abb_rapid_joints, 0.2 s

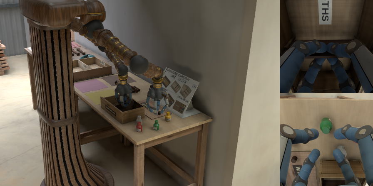R joints 86 77 -124 120 60 -69 -92, 449 -437 998, 0 0 -100, -71 71 0, 50, tips 0 -35 179, 35 0 179, 0 35 179, -35 0 179. L joints 15 54 -114 107 46 -83 -32, 381 -105 931, 4 1 -100, 71 70 3, 7, tips 0 13 178, 12 1 177, -1 -13 178, -13 -1 178. Torso joints 598. Base. Camera -843 -2199 2045, 50 77 -39, 84 -54 1
T_ROB_R: MoveAbsJ [86.1,76.6,-123.8,119.5,59.6,-69.1,-91.6], vmax, fine, tool0;
T_ROB_R: g_MoveTo 50.0;
T_ROB_R: Set_thumb [0.0,-35.1,178.9];
T_ROB_R: Set_index [34.5,0.0,178.9];
T_ROB_R: Set_middle [0.0,34.5,178.8];
T_ROB_R: Set_ring [-34.5,0.0,178.8];
T_ROB_L: MoveAbsJ [15.2,53.9,-114.1,107.4,46.0,-82.9,-31.8], vmax, fine, tool0;
T_ROB_L: g_MoveTo 6.5;
T_ROB_L: Set_thumb [0.0,13.2,177.6];
T_ROB_L: Set_index [12.4,1.3,177.4];
T_ROB_L: Set_middle [-0.8,-13.0,178.0];
T_ROB_L: Set_ring [-12.9,-1.1,177.9];
Set_torso [598.3];
Set_base [0.0,0.0,0.0];

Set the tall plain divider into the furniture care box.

T_ROB_R: g_MoveTo 50.6;
T_ROB_R: Set_thumb [0.0,-35.1,179.2];
T_ROB_R: Set_index [34.9,0.0,179.0];
T_ROB_R: Set_middle [0.0,34.9,179.0];
T_ROB_R: Set_ring [-34.9,0.0,179.0];
T_ROB_L: MoveAbsJ [15.3,53.6,-114.5,106.9,45.6,-82.3,-32.1], vmax, fine, tool0;
T_ROB_L: g_MoveTo 0.0;
T_ROB_L: Set_thumb [-3.0,-2.0,168.4];
T_ROB_L: Set_index [-3.7,-10.7,167.4];
T_ROB_L: Set_middle [11.2,6.1,165.8];
T_ROB_L: Set_ring [7.0,10.8,164.9];
Set_base [0.0,-0.1,0.0];
